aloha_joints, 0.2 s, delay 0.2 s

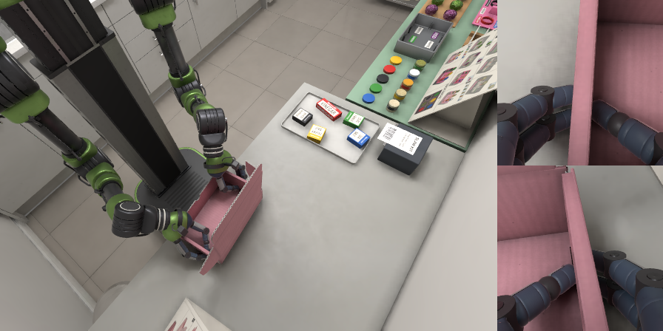R joints 6 -5 119 45 -78 66, 573 -184 23, 75 0 -66, 5 -100 6, 3, tips 0 -10 143, 12 9 147, -12 10 145. L joints -23 -1 123 19 -82 114, 508 45 22, 46 12 -88, 14 -99 -7, 8, tips 0 16 142, 12 -10 144, -12 -9 146. Torso joints 556. Base. Camera 850 -193 844, -38 33 -87, 76 64 -9
[-0.402, -0.014, 2.146, 0.332, -1.426, 1.991, 0.06, 0.000, 0.016, 0.142, 0.012, -0.010, 0.144, -0.012, -0.009, 0.146, 0.102, -0.093, 2.079, 0.789, -1.357, 1.153, 0.02, 0.000, -0.010, 0.143, 0.012, 0.009, 0.147, -0.012, 0.010, 0.145, 0.556, 0.000, 0.000, 0.000]

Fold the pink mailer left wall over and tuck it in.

[-0.412, -0.043, 2.140, 0.286, -1.272, 1.892, 0.04, 0.000, 0.013, 0.142, 0.012, -0.009, 0.144, -0.012, -0.008, 0.145, 0.105, -0.097, 2.062, 0.803, -1.350, 1.137, 0.00, 0.000, 0.016, 0.128, 0.012, -0.017, 0.133, -0.012, -0.012, 0.134, 0.555, 0.000, 0.000, 0.000]
